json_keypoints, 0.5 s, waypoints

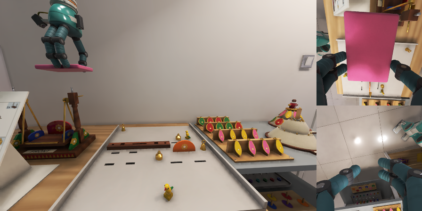R 363 -407 327, 1 1 -100, -65 76 0, 29, tips 0 -24 145, 12 23 146, -12 23 147. L 225 495 342, 0 -2 -100, 65 76 -1, 71, tips 0 44 145, 12 -45 147, -12 -45 147. Base. Head 46 11. Camera 173 67 285, 68 70 -20, 72 -70 0
{"right": {"points": [361.3, -408.8, 446.7, 378.5, -426.1, 326.6, 346.5, -388.5, 326.8], "thumb": [0.0, -23.7, 145.3], "index": [11.5, 22.7, 146.3], "middle": [-11.5, 22.9, 146.7]}, "left": {"points": [225.1, 496.8, 462.2, 255.1, 529.3, 341.7, 195.4, 460.0, 342.8], "thumb": [0.0, 43.8, 145.5], "index": [11.5, -44.7, 146.7], "middle": [-11.5, -44.8, 146.7]}, "base": [0.0, 0.0, 0.000], "head": [0.799, 0.200]}

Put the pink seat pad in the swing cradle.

{"right": {"points": [361.1, -408.3, 447.4, 378.3, -425.5, 327.4, 346.7, -388.3, 327.5], "thumb": [0.0, -23.9, 145.6], "index": [11.5, 23.0, 146.4], "middle": [-11.5, 23.3, 146.8]}, "left": {"points": [151.0, 645.7, 445.6, 176.1, 673.8, 325.3, 125.5, 615.3, 325.9], "thumb": [0.0, 35.2, 144.9], "index": [11.5, -37.4, 146.5], "middle": [-11.5, -37.4, 146.5]}, "base": [0.1, 0.0, 0.000], "head": [0.796, 0.200]}
